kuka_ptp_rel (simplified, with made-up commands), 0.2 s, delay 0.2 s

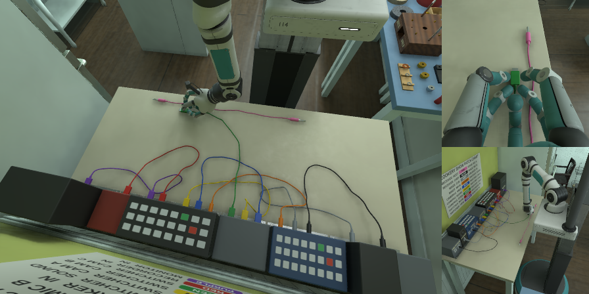R joints 38 65 126 45 -56 154, 302 -374 27, 1 -76 -65, -60 52 -61, 25, tips 0 -28 146, 27 -9 147, 7 10 147, 12 -17 93, -12 -4 147. Torso joints 856. Base. Camera 762 -85 735, -39 -15 -91, -21 97 -7

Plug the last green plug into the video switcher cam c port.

PTP_REL {A1 0.09, A2 0.64, A3 -0.51, A4 -0.14, A5 -0.09, A6 0.10}
GRIP(25.0)
